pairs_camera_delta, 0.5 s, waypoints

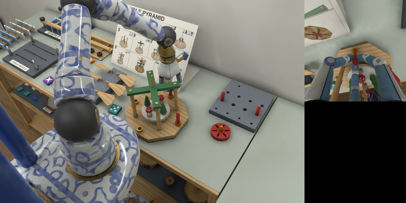R 75 -57 1148, 11 68 73, 14 71 -69, 8, tips 0 -13 145, 11 6 145, -10 5 144. Base. Camera 879, -8 -69 -72

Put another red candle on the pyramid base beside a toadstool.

position x=+1 y=+9 z=+9 grip=-8 thumb thumb_x=+0 thumb_y=+9 thumb_z=-5 index index_x=-13 index_y=-7 index_z=-8 middle middle_x=+12 middle_y=-7 middle_z=-8 | base forward=+0 left=+0 turn_left=+0.0
